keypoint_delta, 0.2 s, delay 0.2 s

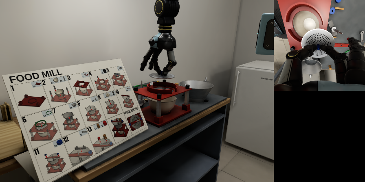R 118 192 961, -4 100 5, -70 -6 71, 8, tips 0 -20 175, 30 99 175, 0 11 177, -30 95 176. Base. Camera 393, 0 29 96, 100 0 0

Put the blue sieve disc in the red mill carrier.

R494507433495499503506500492t500517493i500500500m500474487r500500500 B500500500
